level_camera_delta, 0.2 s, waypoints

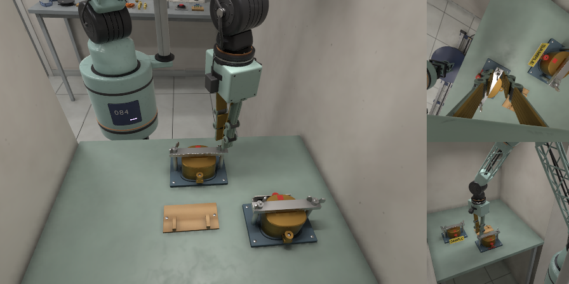R 59 473 514, 0 100 0, 46 0 -89, 28. Base. Camera 625, 4 69 72, 100 -6 0

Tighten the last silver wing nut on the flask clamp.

R500506500500499501491 B500500500
